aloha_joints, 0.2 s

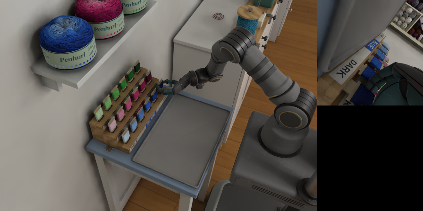R joints 8 52 -27 110 -62 -90 -55, 545 -90 69, 98 1 -21, 0 100 0, 30, tips 13 17 104, 18 60 105, 4 60 105. Torso joints 542. Base. Camera 184 726 922, 28 -61 -74, -91 -42 0
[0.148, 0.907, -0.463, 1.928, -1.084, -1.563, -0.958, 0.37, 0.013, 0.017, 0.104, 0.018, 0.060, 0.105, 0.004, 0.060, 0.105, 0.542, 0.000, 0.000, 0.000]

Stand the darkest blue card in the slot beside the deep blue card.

[0.147, 0.906, -0.463, 1.928, -1.084, -1.562, -0.958, 0.19, 0.014, 0.027, 0.102, 0.018, 0.054, 0.105, 0.004, 0.058, 0.105, 0.542, 0.000, 0.000, 0.000]
